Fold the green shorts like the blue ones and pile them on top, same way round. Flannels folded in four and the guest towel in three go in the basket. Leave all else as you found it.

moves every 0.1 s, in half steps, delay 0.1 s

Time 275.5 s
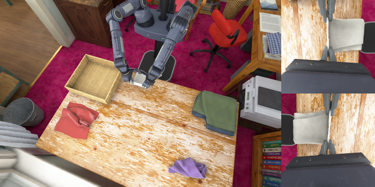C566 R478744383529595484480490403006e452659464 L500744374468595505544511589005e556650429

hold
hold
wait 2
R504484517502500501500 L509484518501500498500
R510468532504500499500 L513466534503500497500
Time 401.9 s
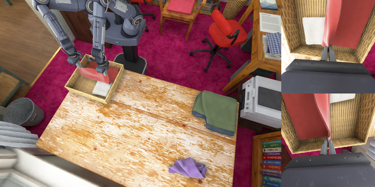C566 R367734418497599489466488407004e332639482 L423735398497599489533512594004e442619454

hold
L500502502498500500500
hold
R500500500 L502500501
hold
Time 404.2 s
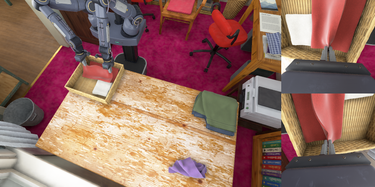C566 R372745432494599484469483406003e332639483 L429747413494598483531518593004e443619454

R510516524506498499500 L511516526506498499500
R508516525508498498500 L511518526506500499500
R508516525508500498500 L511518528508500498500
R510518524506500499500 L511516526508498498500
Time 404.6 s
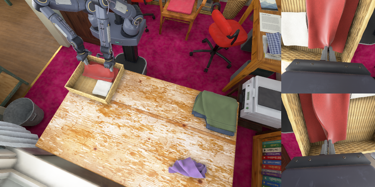C566 R374749437496599489470488405003e332640482 L431750419496599489531512594004e442620453

R510516522508498498500 L510516524508498498500
R509516520508498498500 L510516524508500498500
R507516519508500498500 L509516520508500498500
R509516518510500498500e493518496 L509516520510500498500
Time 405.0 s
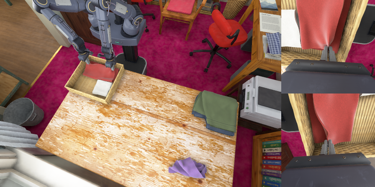C566 R375752441497600493471493405003e331641481 L432753423497600493530507595004e442621452

R508516516510500498500 L507516519510498498500
R506516517508500498500 L506516517508498498500e489508499
R505510511506500499500 L505510511506500499500e492506502
Le499500502
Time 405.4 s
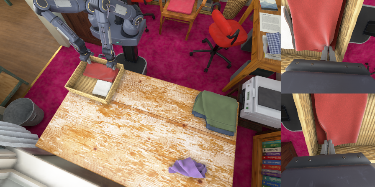C566 R376755444499600499470499405003e330645480 L434756427499600499529501596004e441623450

hold
hold
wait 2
R505504503 L504506501
R507508504500500498500 L507508502
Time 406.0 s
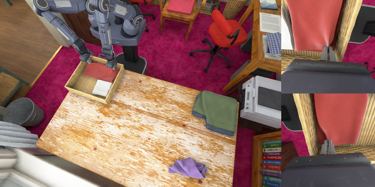C566 R376755444499600500470500405003e330645480 L434756427499600500530500595004e441623450

R509510504 L509510502
R509508504 L509508502500500498500
R509508502 L509508502
R507508502 L507508502
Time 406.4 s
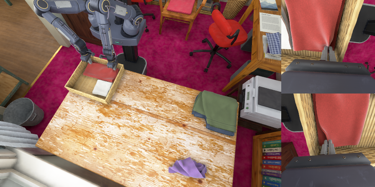C566 R378756445500600500470500405003e330646479 L435758427500600500530500595004e441624449

R505506503 L505508503
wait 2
L502500501
R502500500500500500517 L502500500500500500516
R499500494 L500502494
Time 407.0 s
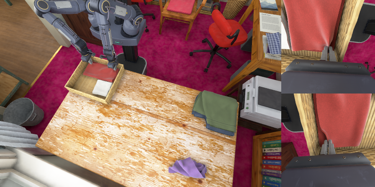C566 R379757445500600500470500405003e331647478 L435758427500600500530500595004e441625448

R498502490 L498502490
R499502494 L498502492
hold
hold
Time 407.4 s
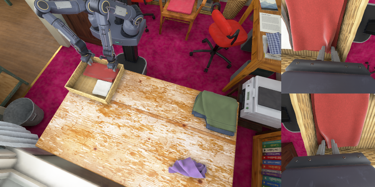C566 R378757444500600500470500405020e331647478 L435758425500600500530500595020e441626448

hold
R502500500 L500498502
R502496500 L500496502
R502492500 L502494501
R502492501 L502492501
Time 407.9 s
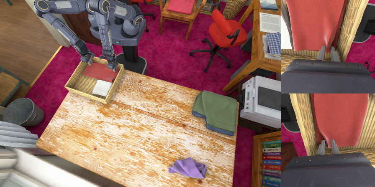C566 R378757443500600500470500405020e331647478 L435758425500600500530500595020e441625448

R502492501 L502490501
R500492502498500500503 L502490501500498500503
R500490502 L502490501
R500488502500500500500 L500488502
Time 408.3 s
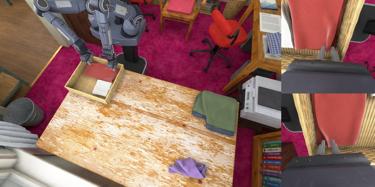C566 R378755443500600499470499405020e331645479 L435756426500600500530500596020e441623449

R502486501 L500488502
R502486500 L500486502
R502486500 L502486501
R500484502 L502484500
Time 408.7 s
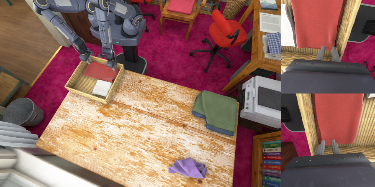C566 R378751443500600499470500405023e331643480 L435753426500600500529500596023e442621452

R500480502 L502482500
R502478501 L500478502
R502480501 L500478502
R502478500 L502478500
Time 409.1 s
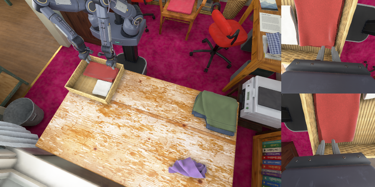C566 R378747443500600500470500405023e331640482 L435748426500600500529500596023e443618454

R500476498498500500500 L501476498499500502500
R500472498496502501500 L501474498497502503500
R501470496496502501500e500482516 L500472494496502501500
R502468491495500503500e502482516 L499468490496502501500
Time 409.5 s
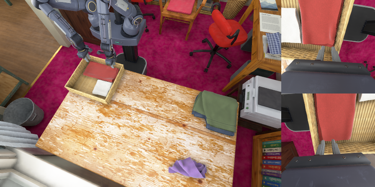C566 R378742443500600498470498405023e332636485 L435743425499600499530501595023e446614458

R501468489 L499466488496500501500
R503464489496502501500 L500464485494500501500
R501462487494502501500 L500464485494502501500
R501460487 L500462484496502501500
